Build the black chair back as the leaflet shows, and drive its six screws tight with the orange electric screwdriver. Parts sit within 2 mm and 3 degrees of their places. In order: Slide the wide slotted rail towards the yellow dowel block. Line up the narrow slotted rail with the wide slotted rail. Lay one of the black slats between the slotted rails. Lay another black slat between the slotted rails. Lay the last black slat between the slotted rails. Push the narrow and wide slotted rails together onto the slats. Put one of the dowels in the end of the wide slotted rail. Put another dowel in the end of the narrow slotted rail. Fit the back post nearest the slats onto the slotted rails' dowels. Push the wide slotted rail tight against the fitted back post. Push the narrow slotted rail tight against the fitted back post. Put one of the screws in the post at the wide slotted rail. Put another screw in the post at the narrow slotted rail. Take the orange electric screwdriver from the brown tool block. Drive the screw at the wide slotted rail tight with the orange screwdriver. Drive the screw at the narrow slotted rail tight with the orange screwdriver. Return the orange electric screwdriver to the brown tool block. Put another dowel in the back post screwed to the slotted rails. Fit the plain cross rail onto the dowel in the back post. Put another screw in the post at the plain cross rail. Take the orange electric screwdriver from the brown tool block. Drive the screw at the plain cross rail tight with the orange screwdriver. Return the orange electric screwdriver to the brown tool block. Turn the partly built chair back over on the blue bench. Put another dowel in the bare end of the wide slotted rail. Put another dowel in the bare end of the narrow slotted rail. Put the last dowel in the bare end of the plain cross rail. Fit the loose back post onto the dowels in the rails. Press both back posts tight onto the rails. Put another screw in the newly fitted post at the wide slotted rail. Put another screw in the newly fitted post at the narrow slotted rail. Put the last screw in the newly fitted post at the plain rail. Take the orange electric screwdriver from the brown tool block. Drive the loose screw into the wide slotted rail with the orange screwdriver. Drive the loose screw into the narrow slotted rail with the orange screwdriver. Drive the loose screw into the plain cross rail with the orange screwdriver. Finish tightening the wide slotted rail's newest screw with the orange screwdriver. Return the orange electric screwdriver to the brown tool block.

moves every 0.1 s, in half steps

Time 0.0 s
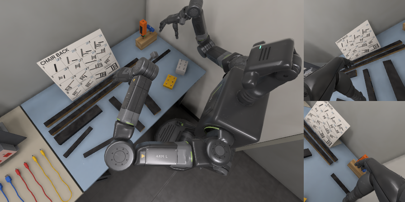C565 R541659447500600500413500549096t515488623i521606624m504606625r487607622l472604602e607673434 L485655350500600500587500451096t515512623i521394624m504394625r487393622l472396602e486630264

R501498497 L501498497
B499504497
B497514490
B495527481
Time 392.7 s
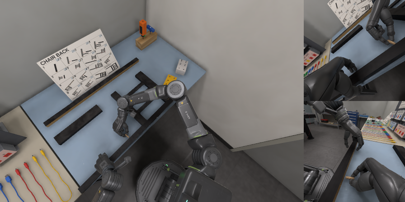C565 R477728301534587463426500433000t515537624i517555626m506545563r490543556l478542551e546655340 L457727261500600499573500431048t515485625i523422625m506421625r490460566l478460559e443693173

R505498496501508502500 L499510498t500494500i500505500m500505500
R503498497501508504500 Lm500505500
Lt500495500i500505500m500505500
Lt500495500i500505500m500505500
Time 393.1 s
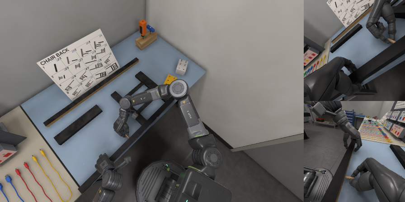C565 R478728301531587462423500437000t515537624i517555626m506545563r490543556l478542551e549654341 L457728261500600499573500431037t515479625i523427625m506427625r490460566l478460559e443694173

Lt500495500i500505500m500505500
Lt500495500i500505500m500505500
Lt500500499i500505500m500505500
Li500501500m500502500
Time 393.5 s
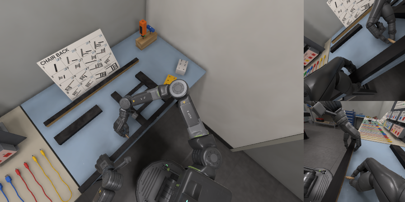C565 R478728301531587462423500436000t515537624i517555626m506545563r490543556l478542551e549654341 L457728261500600500573500431030t515477625i524432626m506432626r490460566l478460559e443694173

Lt500488497i500504498m500504498r500500499l501500499
Lt501477495i499508498m500507497r500500497l501500498
Lt502470491i499512496m499511495l501500497
Lt502473492r500500497
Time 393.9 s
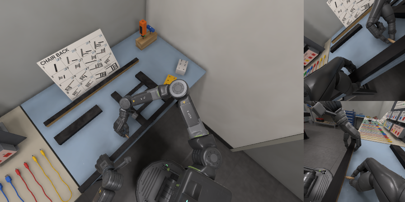C565 R478728301531587462423500436000t516537624i517555626m506545563r490543556l478542551e549654341 L457728261500600499573500431026t515474624i524433625m506432625r490460563l479460557e443694173

R501500497 Li498513496m499512495r500500497l501500498
Lr500500497l501500498
Lt503474491r500500497l500500498
hold
R503500497 Lr500499497l500500498
R504500494
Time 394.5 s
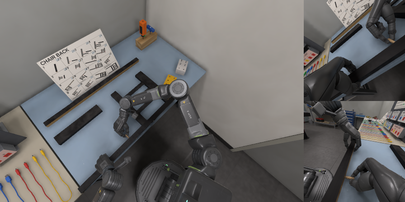C565 R478728301531587462423500436000t516537624i517555626m506545563r490543556l478542551e549654341 L457728261500600499573500431026t515474624i523433625m506432625r490460559l479460554e443694173

R506502493
R508502493 Lr500499498l500499498
R508500493
R508500493
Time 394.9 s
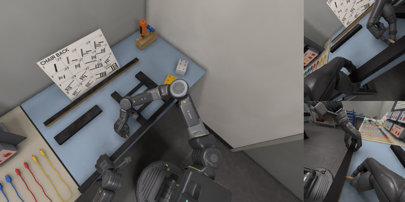C565 R478728300530588462423499437000t515538624i517555626m506545563r490543556l478542551e550654341 L457728261500600499573500431026t515474624i523433625m506433625r490459557l478460552e443694173

R508502493 Lr499499499l500499499
R510502492
Rt501507498
hold
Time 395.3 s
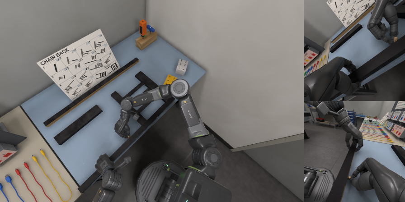C565 R479729299531587462423500436000t516541623i517551625m506545563r490543556l478542551e550654341 L457728261500600499573500431026t515474624i523433625m506432625r490458556l478459551e443694173

hold
hold
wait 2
R503500497
R505500496t500501500i500497499r500500501l501499501
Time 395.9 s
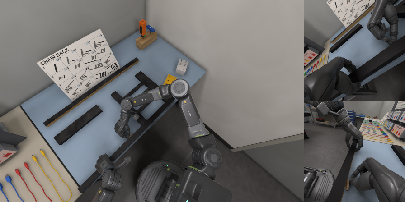C565 R479728299530587462423499436000t515541623i517552625m506545563r490543556l478542551e550654341 L457728261500600499573500431026t515474624i523433625m506432625r490458556l478459551e443694173

R505500496i500498499m500499502r500499502l501499502
R505500496t500500499m500499503r500499503l501499503
Rt500502499i500495499m500499504r500499503
Rt501505498i501493497m500500501r500500501l500500501
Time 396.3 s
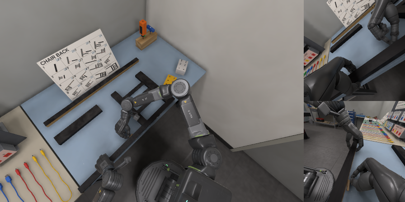C565 R480728298530588462423500436000t515541623i517553625m506544566r490542558l479541553e551654341 L457728261500600499573500431026t515474624i523433625m506432625r490458556l478459551e443694173

Rm500501498r500500498l500500499
Ri501493497l500501498
Rm500501497r500501498
Rt501506499r500501498
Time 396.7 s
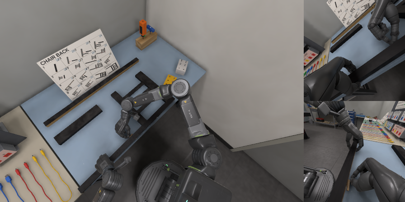C565 R480729298530587462423500436000t515541623i517552625m506545564r490543557l478542552e551654341 L457728261500600499573500431026t515474624i523433625m506432625r490458556l478459551e443694173

Rt500498502i500500501m500499510r500498509l501497508
Rt500501501i500499500
Rm500499509
Rt501503499i501492498m500500502r500500502l500500501
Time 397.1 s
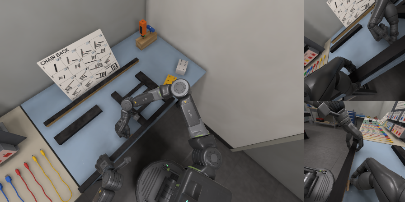C565 R480728298530588462423499436000t515541624i517552626m506544574r490540566l479539560e551654341 L457728261500600499573500431026t515474624i523433625m506432625r490458556l478459551e443694173

R505502496t501508497i502489496m500500497r500500497l500500498
Ri502490497l501500497
R506502493t501505499i501493498m500500497r500500497
Rt501502499i501496498m500500497r500500497l501500497
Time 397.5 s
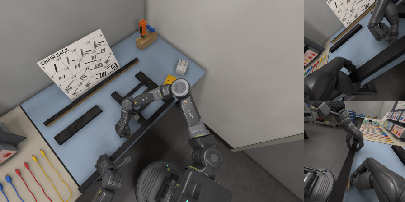C565 R480728298530588462423499437000t514542624i517552626m506544570r490540563l479539557e551653341 L457728261500600499573500431026t515474624i523433625m506433625r490458556l478459551e443694173

Rt501504499i501494498m500500497r500501498l500501498
Rt502507497i502491497m500500497r500501497l500501498
R505502496t501502499i500498499m500500498
Rt502504498i501495498m501500500r500501499l500501500
Rt501502499i500498499m500500501
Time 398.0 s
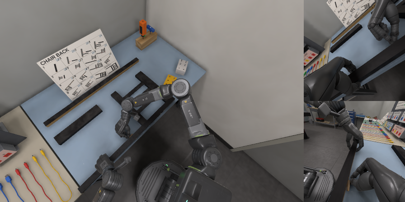C565 R480728298530588462423499436000t513541623i517551625m506544567r490541560l479540554e551653341 L457728261500600499573500431026t515474624i523433625m506433625r490458556l478459551e443694173

Rt501502499r499500501
hold
Rt501502499
Ri501499499
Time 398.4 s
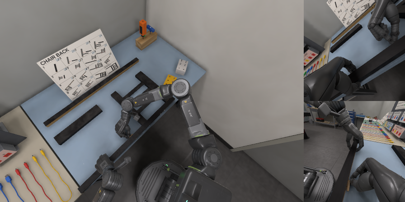C565 R480728298530588462423499436000t513540623i517550625m506544568r490541560l479540555e551653341 L457728261500600499573500431026t515474624i523433625m506433625r490458556l478459551e443694173

Rt501502499
hold
R501498497500500500500i500500499
Rt501501499
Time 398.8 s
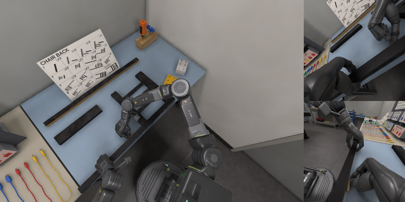C565 R480728298530588462423499436000t513540623i518550625m506544568r490541560l479540555e551653341 L457728261500600499573500431026t515474624i523433625m506433625r490458556l478459551e443694173

hold
hold
Lt502481495i499510498m500509497r500499500
Rt501499500i500505501m500500502r500500501l501499501 Lt501493499i500503499m500503499r500499500
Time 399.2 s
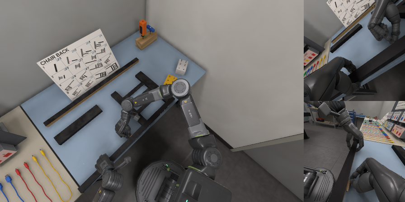C565 R480728298530588462423499436000t513539623i518549625m506544568r490541560l479540555e551654341 L457728261500600499573500431027t515474624i523433625m506432625r490458556l478459551e443694173

Rt501492501i499513502m500500504r500500502l500500502 Lt500501500i500499500m500499500r500501500
Rt501487501i498521503m500500506r500501504l500500502 Lt500501500i500499500m500499500r500501500
Ri497518501l500500502 Lt500501500i500498500m500498500
Rt502490501i498511499r500500502l500500502 Lt500501500i500498500m500498500
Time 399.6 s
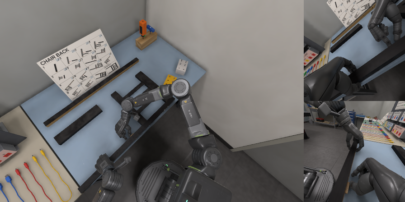C565 R480728298530588462423499436008t513530623i517563628m506544574r490542564l478540557e551653341 L457728261500600500573500431031t515477625i523431625m506431625r490458556l478459551e443694173

Rt502494502i499504498r500499501 Lt500506500i500494500m500494500r500500501l500501501
Rt503497502i499501498r500499501l500500501 Lt500509499i500493500m500493500r500502503
Rt503499502 Lr500501506l501502505
Rt503500501i499500500r500499501l501499501 Lt500503500r500501504l501501504
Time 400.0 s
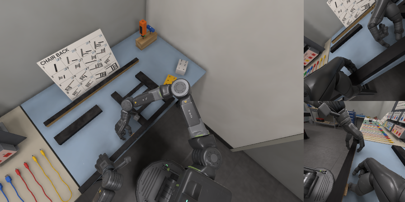C565 R480728298530588462423499436013t514527624i515566625m506544574r490541565l478540559e551653341 L457728261500600500573500431045t515484624i523424625m506424625r490460559l478460552e443694173

Rt503500501 Lr500500503l501502504
Rt503501501 Lr500500502l500500504
Lt500499500r500500502
Rt502501500 Lr500500502l500499503
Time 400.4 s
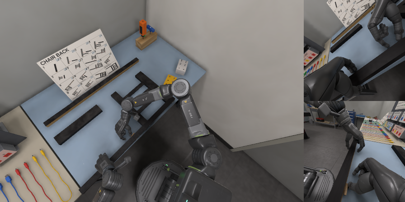C565 R480728298530588462423499436012t516528625i515567626m506544574r490540566l479539560e551653341 L457728261500600499573500431046t515484625i523423625m506423625r490460563l478461558e443694173

Lr500500502l501500502
Rt501501499 Lr500500502
Lr500500502
Rt501502500
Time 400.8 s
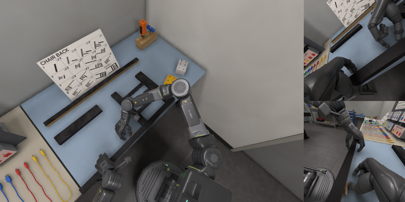C565 R480728298530588462423499436011t516529625i515567626m506544574r490540566l479539560e551653341 L457728261500600499573500431046t515484624i523423625m506423625r490460565l479461560e443694173

Rt501501500i500499500
Rt500501500
Ri500498500
Ri500498499
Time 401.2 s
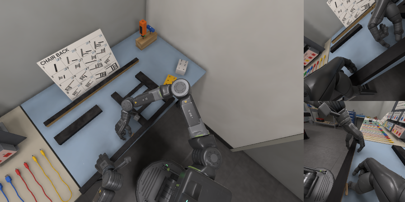C565 R480728298530588462423499436010t516530625i515566626m506544574r490540566l479539560e551653341 L457728261500600499573500431046t515484624i523423625m506423625r490460566l479461560e443694173

Rt499500499
Ri500498499
Rt499499500i500501501
Ri500502501
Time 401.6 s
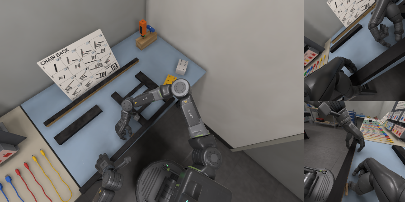C565 R480728298530588462423499436009t516530624i515564625m506544574r490540566l479539560e551654341 L457728261500600499573500431046t515484624i523423625m506423625r490460566l479461560e443694173

hold
Rt499499500
Ri499501500
Rt498499500
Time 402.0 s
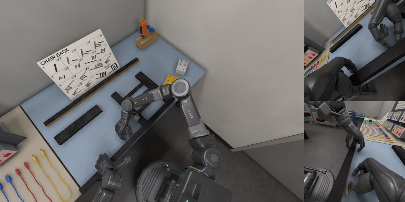C565 R480728298530588462423499436010t516530624i515565626m506544574r490540566l479539560e551654341 L457728261500600499573500431046t515484624i523423625m506423625r490460566l479461560e443694173

Rt498499500
hold
Ri500500499
R498496501 L501498497
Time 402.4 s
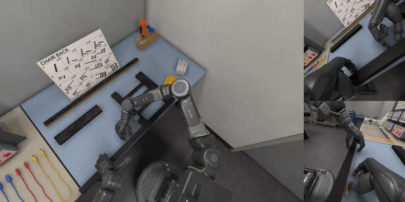C565 R480728298530588462423499436010t515530624i515565626m506544574r490540566l479539560e551653341 L457728261500600499573500431046t515484624i523423625m506423625r490460566l479461560e443694173

R492484507 L504498494
R485470512499500498500t499499501i500501501 L507498491500498500500t500497500i500503500m500503500
R482450514t501500500 L505498491t500495500i500505500m500505500
R482438514i500501501 Lt500495500
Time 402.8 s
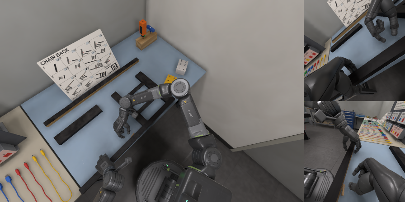C565 R478723301531587462423500437011t514529625i515566626m506544574r490540566l479539560e550652341 L458728260500600499573500432041t515482624i523426625m506426625r490460566l479461560e443694172

R487444511 L501498497t500495500i500504500m500505500
R492460507 Lt500496500i500504500m500505500
R496478501 Lt500496500i500504500m500505500
Lt500496500i500504500m500505500
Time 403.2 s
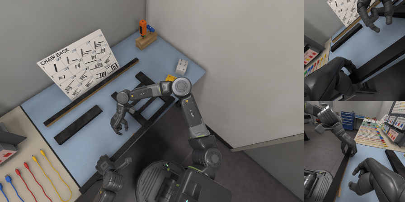C565 R475714303531587462423500437011t515529624i515566626m506544574r490540566l479539560e550648340 L458728260500600499573500432031t515477624i523431625m506431625r490460566l479461560e443694172

Lt500501500i500504500m501500500
Lt500499500i501500500m500501500
L500498500t501487497i500504499m500506498r500500499l500500498
L492498507502504499500t502476493i499509497m499511496r500500497l500500497
L483498517502506499500t503470490i498513496m499514494l501500497
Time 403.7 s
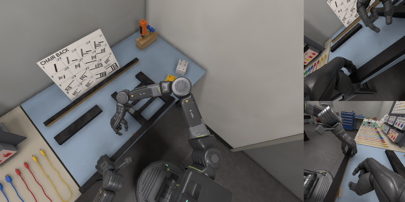C565 R475714302531587462423500436011t515529624i515566626m506544574r490540566l479539560e550648340 L457728261500600500573500431027t515475624i524433625m506433625r490460565l479461558e443694172

L478498521500506500500r500500497l501500497
L481498523500506500500i498513496r500500497
L480496521501508502500m500514495l500500498
L482496520501508502500r500500497l500500498
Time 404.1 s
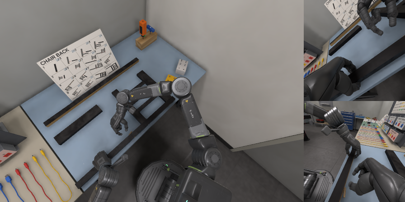C565 R475714303531587462423500436011t515529624i515566626m506544574r490540566l479539560e550648340 L453728266500600499569500428026t515474624i523433625m506433625r490460561l479461555e443693174

L480498521500506500500
L481498523502506499500r500499497l500499498
L480498521502506499500
L480496521500508500500
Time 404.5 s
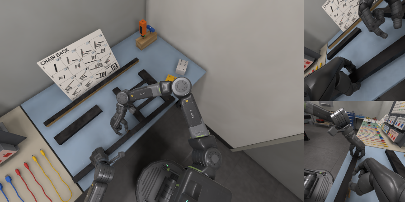C565 R475714302531587462423500436011t515529624i515566626m506544574r490540566l479539560e550648340 L449728271500600500566500425026t515475624i523433625m506433625r490459558l479460553e443692176

L480498521501508502500r500499498l500499498
L480498521501506502500
L481496518500506500500
L483496517502506499500r499499499l500499499e497490510
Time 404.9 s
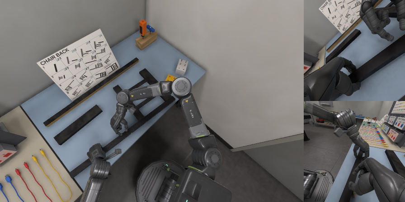C565 R475714303531587462423500437011t515529624i515566626m506544574r490540566l479539560e550648340 L444728275500600499562499421026t515475624i523433625m506433625r490459556l478459551e443691179

hold
L501496497
L515496483501496502500
L527498470500492500500
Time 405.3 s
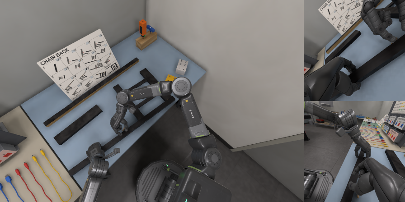C565 R475714303531587462423500436011t515529624i515566626m506544574r490540566l479539560e550648340 L444728276500600500561500421026t515474624i523433625m506433625r490458556l478458551e442690179

L534498461500490500500
L533498459500488500500
L534498461500488500500
L532498461500490500500
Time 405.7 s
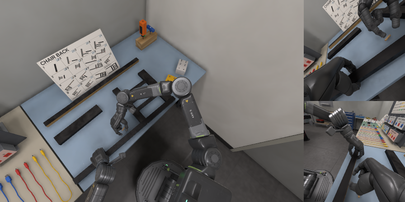C565 R475714303531587462423500437011t515529624i515566626m506544574r490540566l479539560e550648340 L450728269500600500567500425026t515474624i523433625m506433625r490458556l478458551e443693175

L531498464500490500500
L524498469499492498500
L514498481
L505498491498498501500
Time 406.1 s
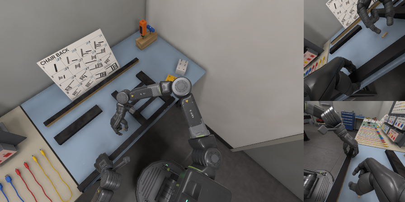C565 R475714303531587462423500437011t515529624i515566626m506544574r490540566l479539560e550648340 L456728262500600500571500430026t515474624i523433625m506433625r490458556l478458551e443694172

L501498497
L501498497500500500500
Le497492499
R499496496501502502500
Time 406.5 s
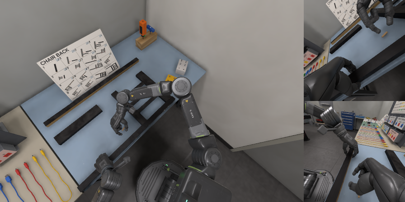C565 R475714303531587462423500437011t515529624i515566626m506544574r490540566l479539560e550648340 L456728262500600500571500430026t515474624i523433625m506433625r490458556l478458551e443694172

R490492491498502507500
R481488484496504512500
R470484478494506517500e497500499
R462478474491510521500e500502500
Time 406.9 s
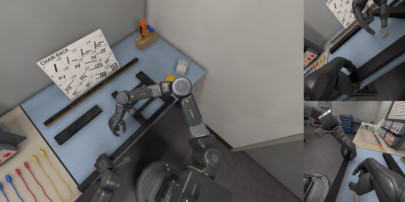C565 R471713300523588459421492439011t515529624i515566626m506544574r490540566l479539560e550648340 L456728262500600500571500430026t515474624i523433625m506433625r490458556l478458551e443693172

R453470469487514527500e501508502
R446464468487518531500e503510503
R438456469485522534500e503512503
R434448470485526534500e501518504
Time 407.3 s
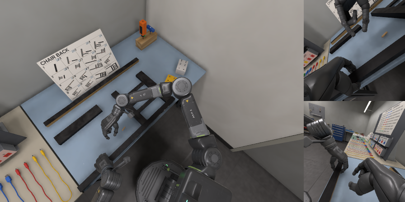C565 R459705294499586450419470450011t515529624i515566626m506544574r490540566l479539560e550650340 L456728262500600500571500430026t515474624i523433625m506433625r490458556l478458551e443693172

R435442476486530536500e501518504
R436438485486534536500e506516504
R438436495485540532500e506516504
R442438506487544527500e506520504
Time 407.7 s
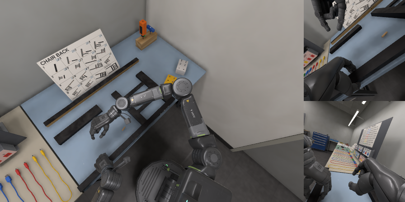C565 R443693291466577446420446474011t515529624i515566626m506544574r490540566l479539560e551653341 L456728262500600500571500430026t515474624i523433625m506433625r490458556l478458551e443693172

R448444516489546522500e506522504
R457448528490548517500
R468460534491550510500e506522504
R481472540494550502500e508518503
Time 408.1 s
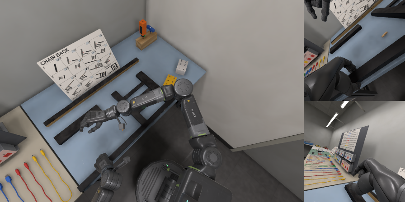C565 R434683296442568455423436502011t515529624i515566626m506544574r490540566l479539560e553656342 L456728262500600500571500430026t515474624i523433625m506433625r490458556l478458551e443693172

R495490541497550493500e508520503
R506498543499548486500e508520503
R520514539500542478500e508520503
R531522535502538473500e508516503
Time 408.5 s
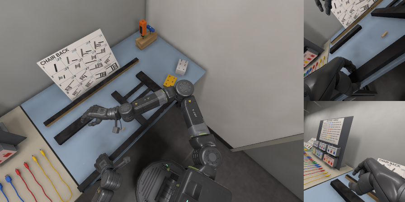C565 R434682307436573477424444533011t515529624i515566626m506544574r490540566l479539560e555660343 L456728262500600500571500430026t515474624i523433625m506433625r490458556l478458551e443693172

R543528528502534467500e508514503
R554534522504528462500e507514502
R562536516506522461500e507512502
R566534510506518461500e507510502
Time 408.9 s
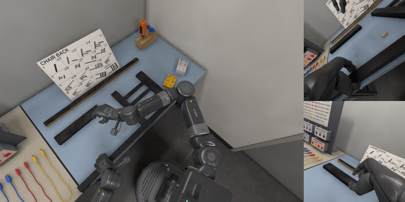C565 R445690313453588491421463548011t515529624i515566626m506544574r490540566l479539560e557663343 L456728262500600500571500430026t515474624i523433625m506433625r490458556l478458551e443693172

R568534503506514461500e505510502
R569528501506510461500e504508500
R566524499505506464500e504508500
R561518497506504465500e503506501
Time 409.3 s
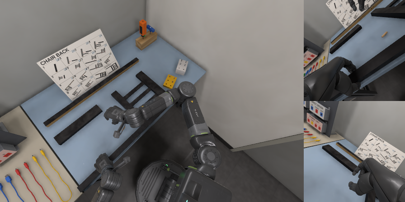C565 R461697314478597497418483554011t515529624i515566626m506544574r490540566l479539560e559665343 L456728262500600500571500430026t515474624i523433625m506433625r490458556l478458551e443693172

R557516497505502470500e500506500
R548512496503500475500e502504499
R537508496503500481500e503504501
R526502496503498486500e497502499
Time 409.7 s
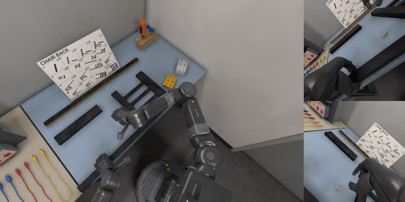C565 R472700313496600499416497554011t515529624i515566626m506544574r490540566l479539560e560666344 L456728262500600500571500430026t515474624i523433625m506433625r490458556l478458551e443693172

R516500496
R506498498500500496500
hold
hold
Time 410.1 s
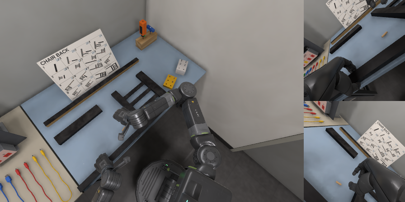C565 R474701313500600500416500554011t515529624i515566626m506544574r490540566l479539560e559666344 L456728262500600500571500430026t515474624i523433625m506433625r490458556l478458551e443693172

hold
Rt500499500i499502500
Rt500492502i499511502
Rt500477502i499525501
Rt500466500i500534498
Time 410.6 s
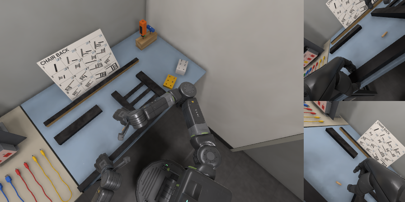C565 R474701313500600500416500554033t515515626i514584628m506544574r490540566l479539560e559666344 L456728262500600500571500430026t515474624i523433625m506433625r490458556l478458551e443693172

Rt500467497i501530495
Ri501517496
hold
hold
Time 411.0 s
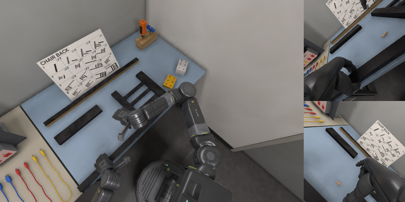C565 R474701313500600500416500554072t515488623i515607623m506544574r490540566l479539560e559666344 L456728262500600500571500430026t515474624i523433625m506433625r490458556l478458551e443693172

hold
R501502497t500510502i500495502
R501508497t500515501i500489502 Lt502472491i499513497m499515494r500499500
R502512499t501515499i500488502
R502512499t500511494i500489500
